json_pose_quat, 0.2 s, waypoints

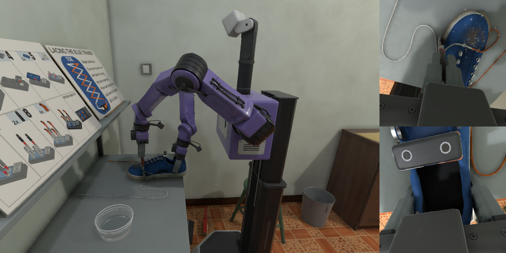R 350 -45 44, 29 2 -96, 7 -100 0, 72. L 502 42 155, 8 -6 -100, 28 -96 8, 9. Base. Camera 321 885 567, -4 -95 -31, -100 4 2
{"right": {"position": [0.350, -0.045, 0.044], "rotation": [0.007, -0.989, -0.035, -0.146], "gripper": 0.072}, "left": {"position": [0.502, 0.042, 0.155], "rotation": [0.037, 0.989, 0.142, 0.034], "gripper": 0.009}, "base": [0.000, 0.000, 0.000]}

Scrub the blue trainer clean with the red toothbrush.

{"right": {"position": [0.350, -0.045, 0.038], "rotation": [0.008, -0.988, -0.042, -0.145], "gripper": 0.063}, "left": {"position": [0.529, 0.044, 0.155], "rotation": [0.051, 0.992, 0.095, 0.072], "gripper": 0.000}}
